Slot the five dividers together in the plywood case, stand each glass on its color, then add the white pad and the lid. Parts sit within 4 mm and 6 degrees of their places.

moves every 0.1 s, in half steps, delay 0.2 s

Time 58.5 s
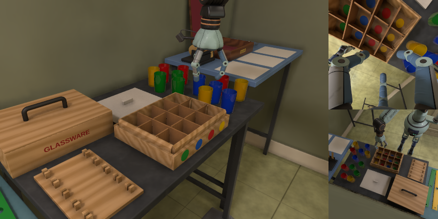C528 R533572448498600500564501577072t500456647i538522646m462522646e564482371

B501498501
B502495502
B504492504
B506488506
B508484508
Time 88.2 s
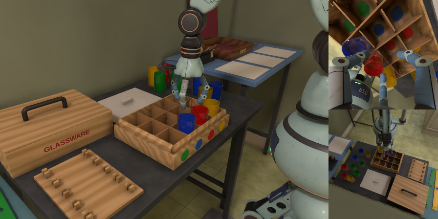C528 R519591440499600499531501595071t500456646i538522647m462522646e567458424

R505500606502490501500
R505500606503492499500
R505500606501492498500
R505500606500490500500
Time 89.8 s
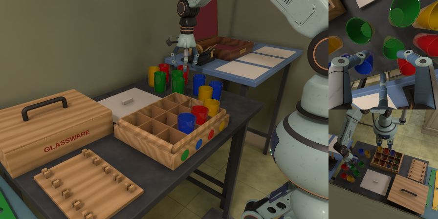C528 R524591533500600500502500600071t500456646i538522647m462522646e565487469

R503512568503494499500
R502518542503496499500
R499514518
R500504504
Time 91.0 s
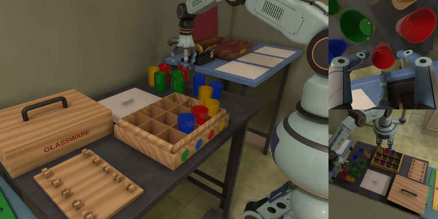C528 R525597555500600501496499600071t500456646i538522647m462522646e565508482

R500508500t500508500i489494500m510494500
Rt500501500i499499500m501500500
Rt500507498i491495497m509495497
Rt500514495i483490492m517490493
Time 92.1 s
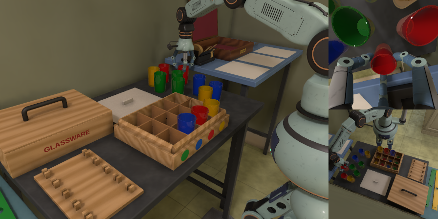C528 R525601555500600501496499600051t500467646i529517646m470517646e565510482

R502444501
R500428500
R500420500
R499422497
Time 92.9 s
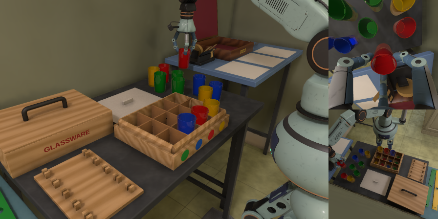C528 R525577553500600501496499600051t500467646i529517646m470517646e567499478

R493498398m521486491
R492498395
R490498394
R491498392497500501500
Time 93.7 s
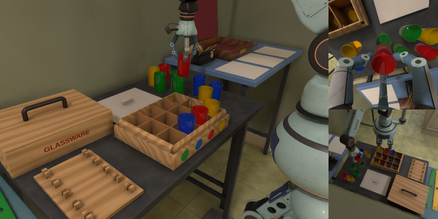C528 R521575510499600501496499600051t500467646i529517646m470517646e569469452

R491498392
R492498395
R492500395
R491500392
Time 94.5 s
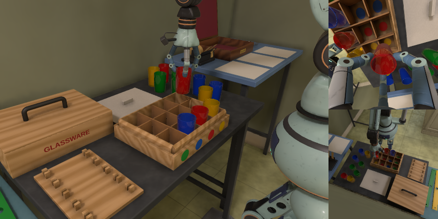C528 R517575464499600501496499600051t500467646i529517646m470517646e574456429

R494520433
R497524460
R499516481
hold
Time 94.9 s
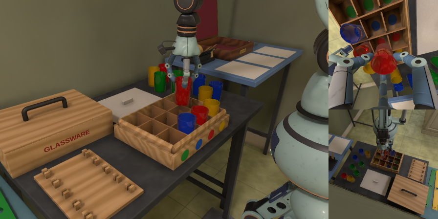C528 R516578446499600501496499600051t500467646i529517646m470517646e574454423

R500500500
hold
R500500500
R499506497
R500516496
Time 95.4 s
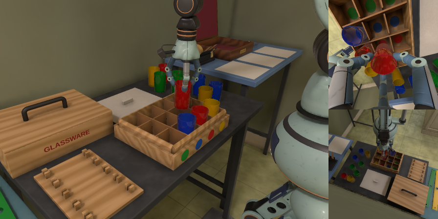C528 R516580445499600500496500600051t500467646i529517646m470517646e573455423

R499528497
R498538499
R500548500501500498500
R500554500
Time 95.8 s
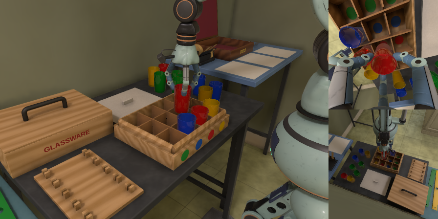C528 R516584444499600500496500600051t500467646i529517646m470517646e571456423

R500550500
R500540500
R503526499
R503514499
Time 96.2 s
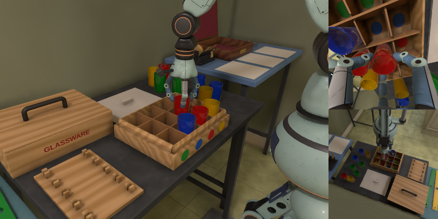C528 R515594444500600501496499600051t500467646i529517646m470517646e563461426

R500506500
hold
hold
Rt500509498i489494497m511492497
R500500500t500501500i500500501m501500500
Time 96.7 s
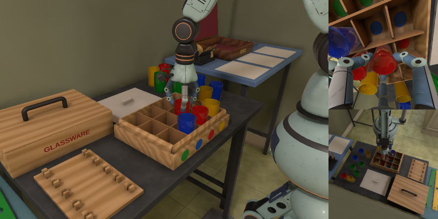C528 R516598444500600501496499600052t500467646i529517646m470517646e561463427

Rt500498500i502501500m498501500
Rt500496500i503502500m497502500
Rt500492500i507504500m493504500
R500498500t500492500i507504500m493504500
R500486500m496503500
R500474500m499501500
R500470500
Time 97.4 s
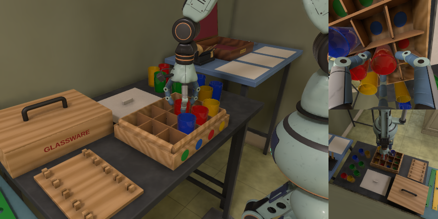C528 R516598444500600501496499600064t500460646i534520647m465520646e561463427

R503472504
R513484518500506500500m499500500
R524494536500512500500
R538500555500516500500
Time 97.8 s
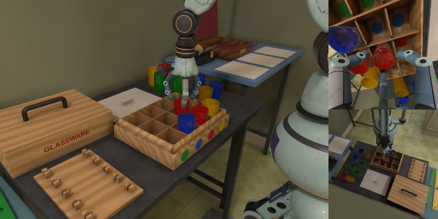C528 R516592444500600501496499600071t500457646i538522647m462522646e565460426

R547500572500520500500
R552500579500522500500
R556500581500524500500
R556500584500524500500
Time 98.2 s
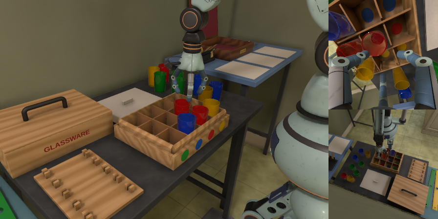C528 R523591456499600500508500600071t500456646i538522647m462522646e569459430

R556500581501524498500
R553502577501524498500
R546504569503520499500
R534512551503514499500
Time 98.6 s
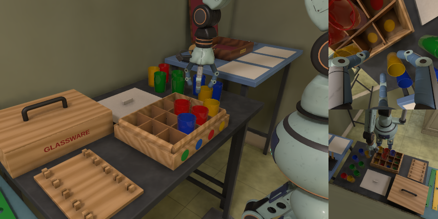C528 R535591474499600500525500597071t500456646i538522647m462522646e573459437

R520518530500508500500
R508514514500504500500
hold
hold
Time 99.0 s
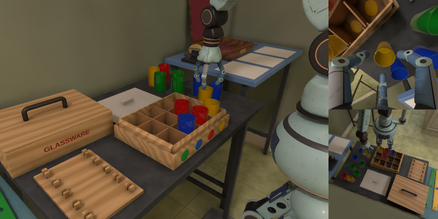C528 R543593485499600500536500593071t500456646i538522647m462522646e575461444

hold
R500510500
R499520502
R499524502
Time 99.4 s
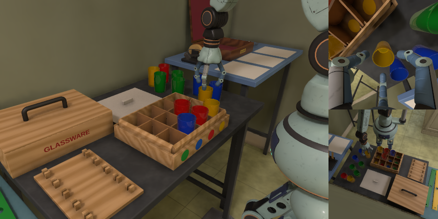C528 R543594486499600500537500593071t500456646i538522647m462522646e575461444

R500524500t500506500i495497500m505497500
R500522500t500512500i490494500m510494500
R500516500t500512500i490494500m510494500
R500508500t500512500i490494500m510494500
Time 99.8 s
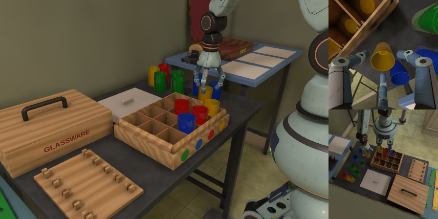C528 R543599486499600500537500593070t500458646i537522647m462521646e572464447

Rt500501500i499499500m501500500
Rt500506498i491494497m509495497
Rt500513495i482489493m518490493
Rt500518493i477487490m523487490
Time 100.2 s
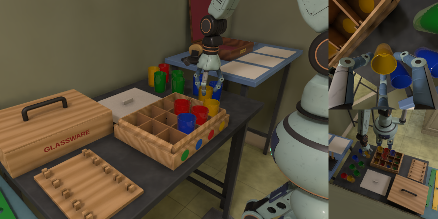C528 R543601486499600500537500593053t500467647i530518647m469518647e572465448

Rm522487491
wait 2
R500488500
R500474500
R500454500
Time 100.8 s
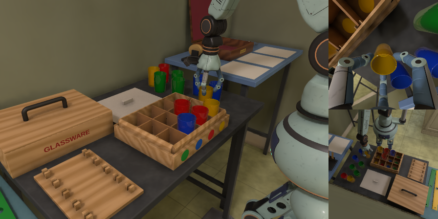C528 R543601486499600500537500593051t500468646i529517646m470518646e571465448

R499436497
R492430489500496500500
R484432475500488500500
R474446456500480500500
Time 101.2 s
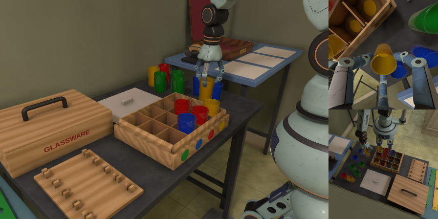C528 R543590485499600501536500593051t500468646i529517646m470518646e576460443

R465462439501472498500
R459480429498468499500
R457494428498468499500
R461500435500470500500
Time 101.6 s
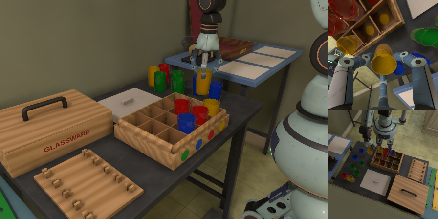C528 R537579475499600501520499598051t500468646i529517646m470518646e580454432

R466500442499474502500
R477502460497482501500
R486504476498490499500
R494502490i478488491m521486491
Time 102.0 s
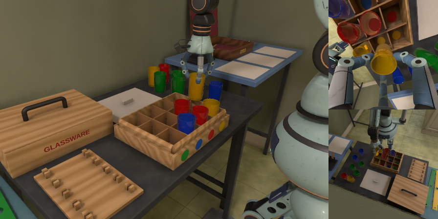C528 R529579461499600501499499600051t500468646i529517646m470518646e579453427

R499500497499498502500
hold
hold
R498508499
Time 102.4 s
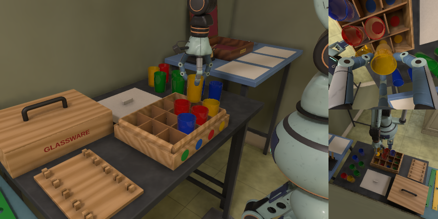C528 R528580459499600500496500600051t500468646i529517646m470517646e578453426

R497516496
R497528496
R499540497
R500550500
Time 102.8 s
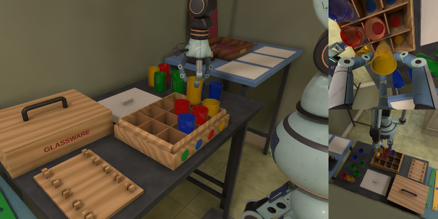C528 R527582459499600500496500600051t500468646i529517646m470517646e577454427

R500554500
R500548500
R500540500
R502528501
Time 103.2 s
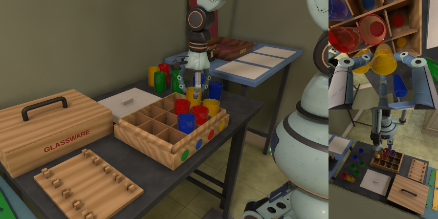C528 R527593458499600500496500600051t500468646i529517646m470517646e570458431

R502516501
R500506500
hold
hold
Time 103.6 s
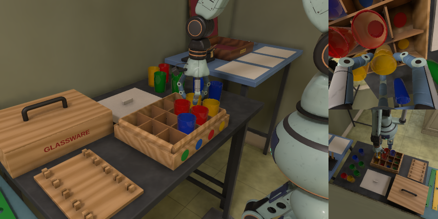C528 R527598459499600500496500600051t500468646i529517646m470517646e566461434

Rt500508498i489494497m511493497
R500500500t500500501i500500501m501500500
Rt500498500i502501500m498501500
Rt500496500i503502500m497502500
Rt500491499i507504499m493504500
R500498500t500491500i507504500m493504500
R501486498t500494500i505502500m496502500
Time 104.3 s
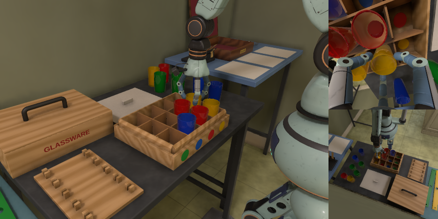C528 R527598459499600500496500600058t500464647i531519647m467519646e566461434

R500474500m499501500
R502470501
R504472505i501500500
R513482518
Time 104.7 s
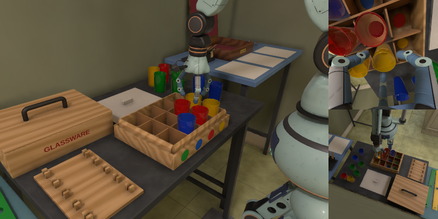C528 R527595459499600500496500600071t500457646i537521647m462522646e568460432

R524494536
R539498558
R551500574
R556500581
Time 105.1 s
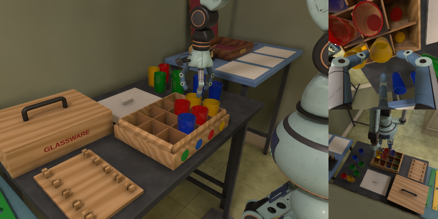C528 R531591464499600500496500600071t500457646i538521646m462522646e572458432

R557500582
R557500582
R557500582
R553502577
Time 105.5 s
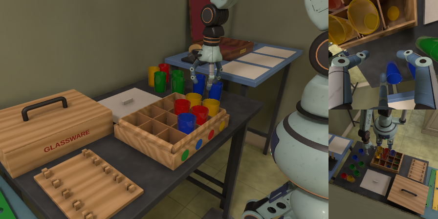C528 R542591480499600500496500600071t500457646i538521646m462522646e576459440

R548504570
R535512552
R522518530
R511514513
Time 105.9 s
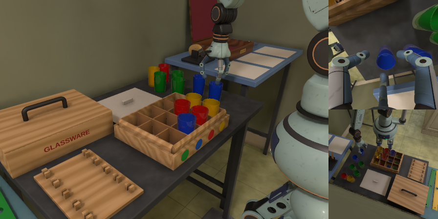C528 R554592496499600500496500600071t500457646i538521646m462522646e580461448

R503504504
hold
hold
R500510500
R499520502501500498500
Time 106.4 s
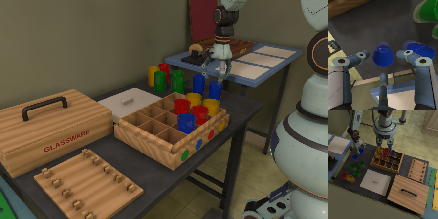C528 R557594501499600500496500600071t500457646i538521646m462522646e580463452

R499524502
R500524500t500506500i495497500m505497500
R501522498t500512500i490494500m510494500
R500516500t500512500i490494500m510494500
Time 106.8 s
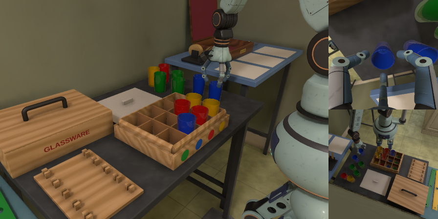C528 R557598501500600501496499600071t500457646i538521646m462522646e579465453

Rt500512500i489494500m510494500
Rt500502499i497498499m503498499
R500502500t500509497i488494496m512493496
Rt500515494i480489491m520488491
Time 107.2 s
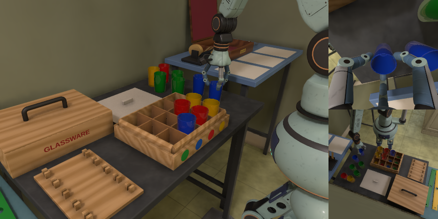C528 R557601501500600501496499600053t500466647i530517647m469518647e577467455

Rt500518493i478487490m523487490
Rt500517494m522487491
Ri479488491
hold
hold
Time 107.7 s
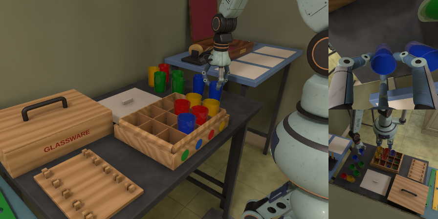C528 R557601501500600501496499600051t500467646i529517646m470517646e577467455

R498484499
R496466495
R486444481500504500500
R474426465500508500500
R459422445500512500500
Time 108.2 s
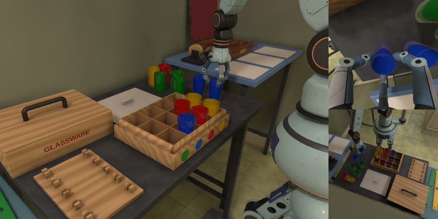C528 R556596500500600501496499600051t500467646i529517646m470517646e578465453

R450430433500514500500
R445434426499514502500
R444440423499514502500
R440456419498516499500
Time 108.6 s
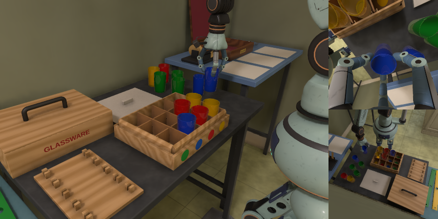C528 R547580488500600502505499600051t500467646i529517646m470517646e581456439

R436474414498518499500
R432490412497518501500
R430498411499518502500
R432500412499518502500
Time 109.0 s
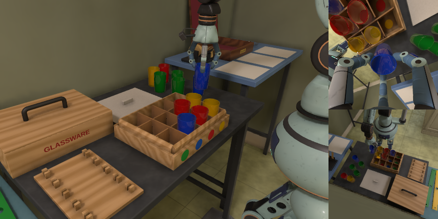C528 R533572469500600501518499598051t500467646i529517646m470517646e583452427

R431500409499518502500
R430500411497518501500
R432500412497518501500
R436500417499516502500
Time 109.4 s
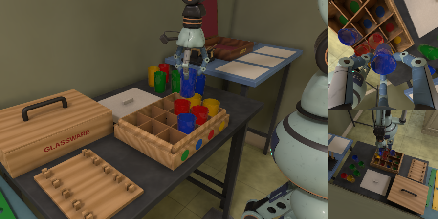C528 R519572450500600501531499595051t500467646i529517646m470517646e579452422

R443504425499514502500
R462516449499510502500
R478528474497506501500m521486491
R491534491
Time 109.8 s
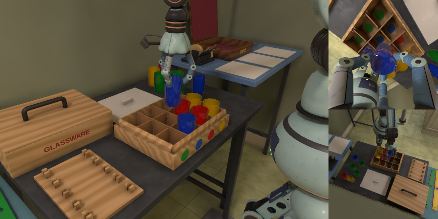C528 R506572433500600501541499591051t500467646i529517646m470517646e573454418

R499534497
R502520501
R502506501
hold
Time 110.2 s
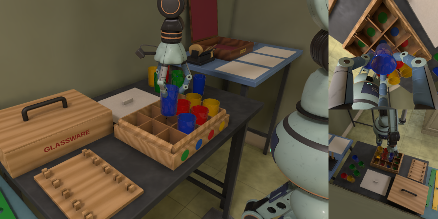C528 R504579430500600500543500590051t500467646i529517646m470517646e567457418

R500500500
hold
R497508498
R496516495
R497528496
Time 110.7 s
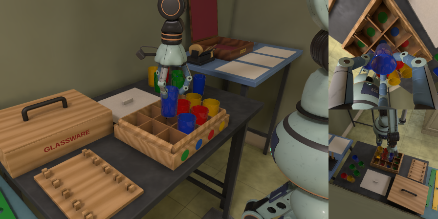C528 R504580430499600500543500590051t500467646i529517646m470517646e567457419

R498538499
R500548500
R500554500
R500550500
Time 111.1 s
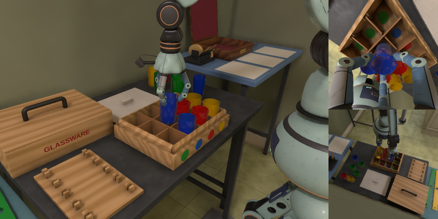C528 R503586430500600500543500590051t500467646i529517646m470517646e563460419

R502540501
R502526501
R500514500
R501506498
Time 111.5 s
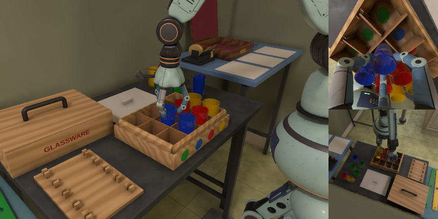C528 R503596430500600500543500590051t500467646i529517646m470517646e556465421

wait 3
R500502500t500509498i489494497m511493497
Rt500499500i499500500m501500500
R500500500t500498500i502501500m498501500
Rt500496500i503502500m497502500
Rt500491500i507504500m493504500
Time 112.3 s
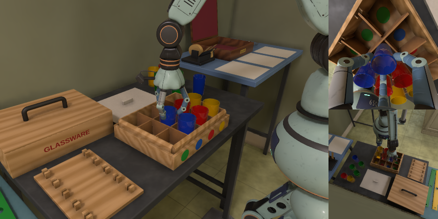C528 R503598430499600500543500590053t500466646i530517646m469518646e555465421

R500498500t500491500i507504500m493504500
R500482500t500494500m496502500
R502464501t500498500
R503442506
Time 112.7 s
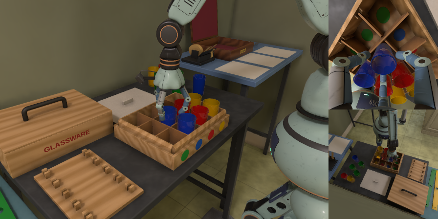C528 R503598430499600500543500590067t500458646i535521646m464521646e555465421

R506428515
R513420535
R518422551
R514436544
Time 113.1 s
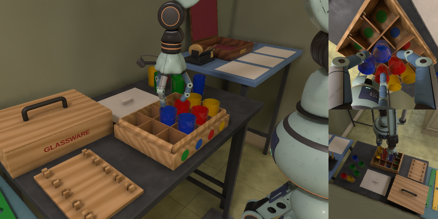C528 R504584432499600500543500590071t500456646i538522646m462522646e563460420

R508456527
R503478511
hold
R500500500
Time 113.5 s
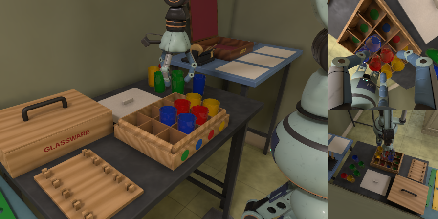C528 R507572440499600500543501590071t500456646i538522646m462522646e572455421

hold
B501501500
B508504500
B521511500
B535518500
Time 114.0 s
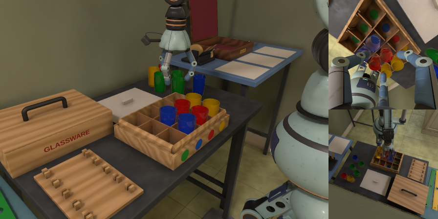C528 R507572440499600500543500590071t500456646i538522646m462522646e572455420

B544523499
B547525499
B545524500
B537519500
